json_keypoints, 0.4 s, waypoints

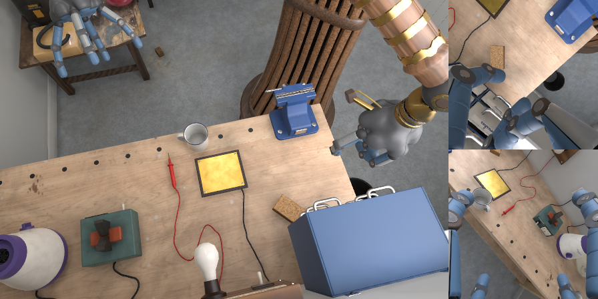R 730 -381 388, 38 62 -68, 83 -55 -3, 195, tips 0 -110 179, 109 0 179, 0 109 179, -109 0 179. L 581 332 335, 8 -15 -98, -72 -69 5, 0, tips 0 -34 118, 52 0 179, 0 2 155, -52 0 179. Camera 991 217 1047, -30 -22 -93, -54 84 -3
{"right": {"points": [684.3, -456.2, 469.9, 640.3, -322.3, 391.7, 820.1, -440.7, 384.3], "thumb": [0.0, -109.6, 178.9], "index": [109.4, 0.0, 179.0], "middle": [0.0, 109.4, 179.0], "ring": [-109.4, 0.0, 179.0]}, "left": {"points": [571.0, 350.1, 452.9, 573.8, 324.9, 335.1, 588.2, 338.7, 334.2], "thumb": [0.0, -34.0, 118.5], "index": [51.9, 0.0, 178.6], "middle": [0.0, 2.4, 155.1], "ring": [-52.4, 0.0, 179.0]}}

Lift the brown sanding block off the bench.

{"right": {"points": [684.3, -456.0, 469.9, 640.4, -322.1, 391.5, 820.1, -440.6, 384.4]}, "left": {"points": [609.3, 298.2, 408.2, 601.2, 296.7, 288.0, 613.3, 313.3, 288.7], "thumb": [0.0, -33.8, 120.7], "middle": [0.0, 10.4, 149.2], "ring": [-53.0, 0.0, 179.5]}}
